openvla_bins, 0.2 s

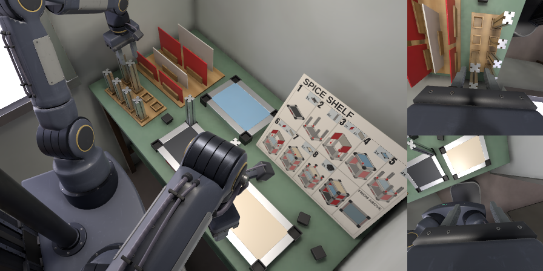R 14 156 610, 0 54 84, 40 77 -49, 70. L -261 -272 1102, 0 53 85, -72 59 -37, 42. Base. Camera 1746, 0 -53 -85

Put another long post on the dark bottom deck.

128 128 128 128 128 128 162 128 135 137 128 128 128 97 128 128 128
